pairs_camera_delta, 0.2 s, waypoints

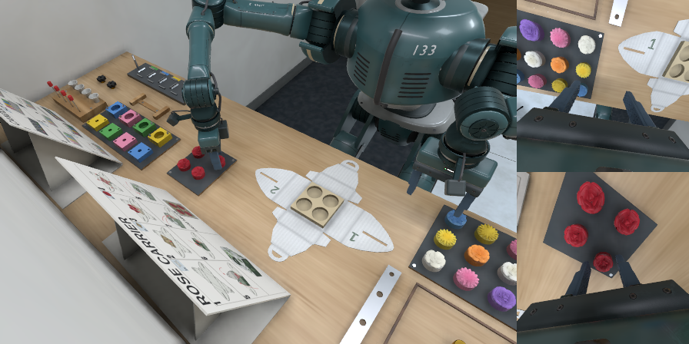R -111 -38 871, 9 65 75, -9 -75 66, 47. L 342 51 626, 10 65 75, -76 -44 48, 79. Base. Camera 659, -9 -64 -76

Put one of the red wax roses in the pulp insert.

R: position x=+1 y=+3 z=+3 rotation rx=+0.1 ry=+0.0 rz=-0.3 grip=-19 | L: position x=+0 y=+0 z=+0 rotation rx=+0.5 ry=-0.2 rz=+0.0 | base forward=-1 left=+0 turn_left=+0.0
